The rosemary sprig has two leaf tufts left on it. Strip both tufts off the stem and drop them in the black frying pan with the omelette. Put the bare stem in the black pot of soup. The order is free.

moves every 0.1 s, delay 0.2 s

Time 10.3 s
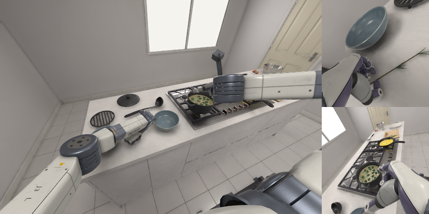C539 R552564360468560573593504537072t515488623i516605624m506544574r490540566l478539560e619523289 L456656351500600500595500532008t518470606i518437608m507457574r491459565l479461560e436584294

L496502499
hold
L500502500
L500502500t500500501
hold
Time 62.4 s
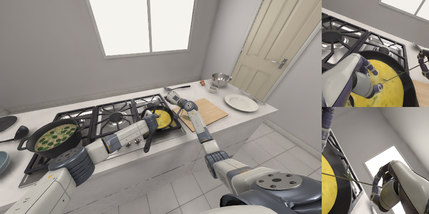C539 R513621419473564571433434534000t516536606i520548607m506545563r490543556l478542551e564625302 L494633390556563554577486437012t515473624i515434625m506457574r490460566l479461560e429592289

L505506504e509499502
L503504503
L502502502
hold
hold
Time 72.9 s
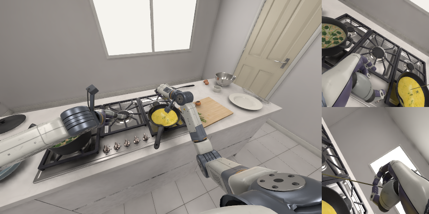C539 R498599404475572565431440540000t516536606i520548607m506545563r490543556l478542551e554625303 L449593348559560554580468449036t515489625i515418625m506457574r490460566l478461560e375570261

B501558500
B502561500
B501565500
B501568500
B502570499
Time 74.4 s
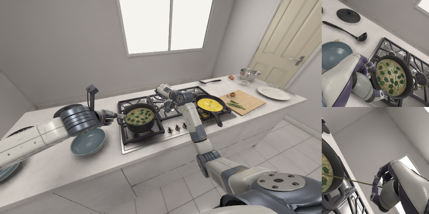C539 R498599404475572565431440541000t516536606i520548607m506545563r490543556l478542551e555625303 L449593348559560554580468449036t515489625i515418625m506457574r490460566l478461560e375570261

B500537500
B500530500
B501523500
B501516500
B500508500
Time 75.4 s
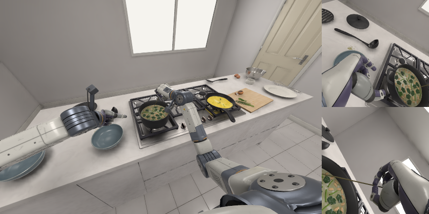C539 R498600404475572565431440540000t516536606i520548607m506545563r490543556l478542551e554626303 L449593348559560554580468449036t515489625i515418625m506457574r490460566l478461560e374570261

R494534498
R496533499
R498526499
R499519499e505503494
R498514499e505502496
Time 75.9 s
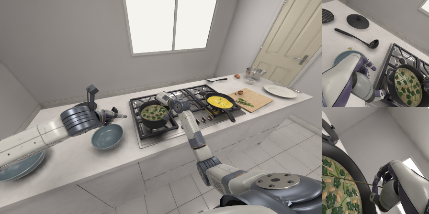C539 R496615403475572565431440541000t516536606i520548607m506545563r490543556l478542551e554630296 L449593348559560554580468449036t515489625i515418625m506457574r490460566l478461560e375570261

R499507500e502501498
hold
hold
hold
hold
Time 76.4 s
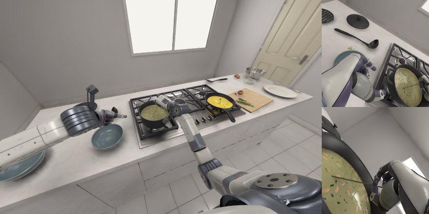C539 R496619403475572565431440541000t516536606i520548607m506545563r490543556l478542551e556631295 L449593348559560554580468449036t515489625i515418625m506457574r490460566l478461560e375570261

Rt501503499i500497499
Rt500499500i500501500
Rt500497500i500502501
Rt500495500i500504500
Rt499488500i499517500m500499504r500499502l500499501
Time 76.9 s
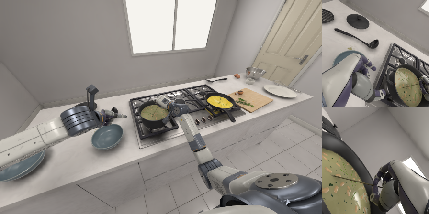C539 R496619403475572565431440541000t516534606i520549608m506545563r490543556l478542551e556631295 L449593348559560554580468449036t515489625i515418625m506457574r490460566l478461560e375570261

Rt498479505i497525500m500499506r500498506l501498505
Rt499486501i497520500r500498504l500499504
Rt499494499i497513499m500500506r500497504l500499503
Rt500501497m500500505r500498504l500500502
Rt501502499i499502500m500499505
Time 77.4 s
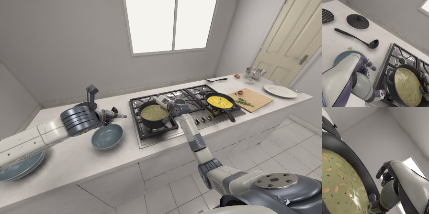C539 R496619403475572565431440541028t515516608i517574608m506544569r490541560l478540555e556631295 L449593348559560554580468449036t515489625i515418625m506457574r490460566l478461560e375570261

hold
Rt501500500r500500502l500500502
hold
Rr500501501
R500495499r500501501l501500501
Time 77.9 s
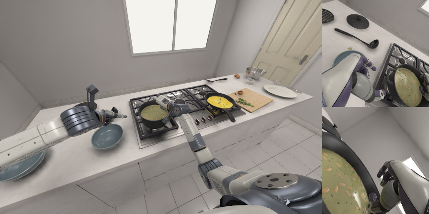C539 R496619403475572565431440541027t516517607i516576608m506543574r490539565l478540558e556631295 L449593348559560554580468449036t515489625i515418625m506457574r490460566l478461560e375570261

R501487498
R502476495
R503467492l500499501
R506462484
R510458475e507497504
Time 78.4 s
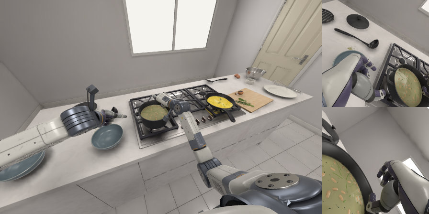C539 R496610401475572565431440540027t516517607i516576608m506543574r490540566l479540559e555630296 L449593348559560554580468449036t515489625i515418625m506457574r490460566l478461560e375570261

R512462470
R512468471
R509477476
R507483482
R504491489
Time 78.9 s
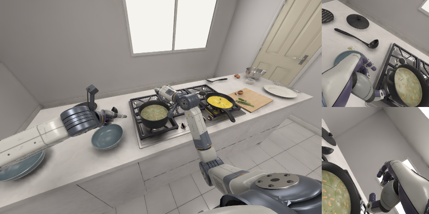C539 R501593388475572565432439540027t516517607i516576608m506543574r490540566l478539560e557629297 L449593348559560554580468449036t515489625i515418625m506457574r490460566l478461560e375570261

R502496496
hold
hold
hold
hold
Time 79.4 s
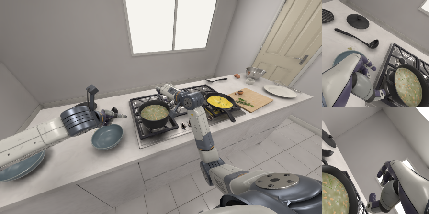C539 R503590385475572565431440541027t516517607i516576608m506543574r490540566l478539560e558629297 L449593348559560554580468449036t515489625i515418625m506457574r490460566l478461560e375570261

hold
hold
hold
hold
hold
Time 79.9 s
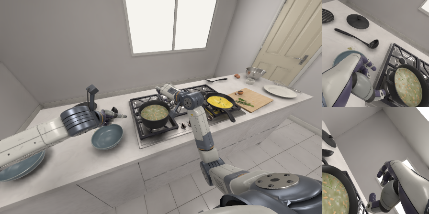C539 R503590385475572565431440541027t516517607i516576608m506543574r490540566l478539560e558629297 L449593348559560554580468449036t515489625i515418625m506457574r490460566l478461560e375570261

hold
hold
hold
hold
hold
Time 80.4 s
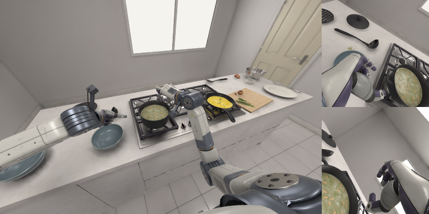C539 R503590385475572565431440541027t516517607i516576608m506543574r490540566l478539560e558629297 L449593348559560554580468449036t515489625i515418625m506457574r490460566l478461560e375570261

hold
hold
hold
hold
hold
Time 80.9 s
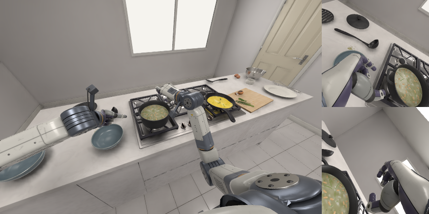C539 R503590385475572565431440541027t516517607i516576608m506543574r490540566l478539560e558629297 L449593348559560554580468449036t515489625i515418625m506457574r490460566l478461560e375570261

done
